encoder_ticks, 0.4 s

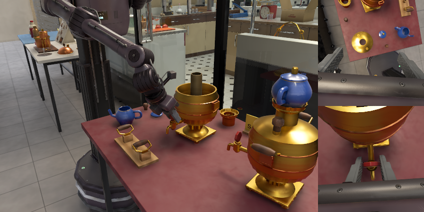R joints 77 2 -119 20 -45 52 -143, 657 -50 122, -2 57 -82, 100 4 0, 33. L joints 42 114 -2 142 -69 39 -53, 342 262 462, 33 -28 -90, -42 -90 13, 110. Torso joints 753. Base. Camera 1295 -607 540, -73 56 -40, 62 78 -4
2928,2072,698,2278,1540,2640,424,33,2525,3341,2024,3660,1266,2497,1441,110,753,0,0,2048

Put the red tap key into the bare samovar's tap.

2928,2073,698,2280,1541,2641,425,50,2523,3341,2025,3659,1266,2497,1441,110,753,0,0,2048
